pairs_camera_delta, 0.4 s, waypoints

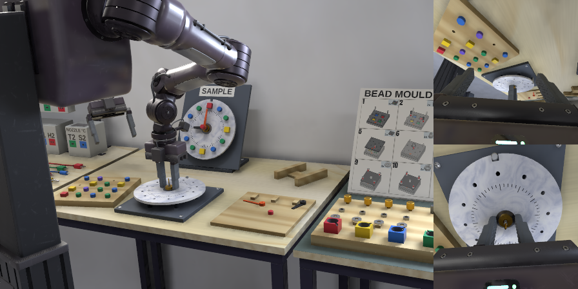R -132 109 1545, 8 96 27, 85 8 -51, 32. L -317 -26 1739, 32 92 -24, 88 -19 44, 110. Base. Camera 571, -7 -96 -27

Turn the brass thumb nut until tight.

R: position x=+0 y=-1 z=+0 rotation rx=-0.9 ry=-10.5 rz=-2.9 grip=+3 | L: position x=+0 y=+0 z=+0 | base forward=+0 left=+0 turn_left=+0.0
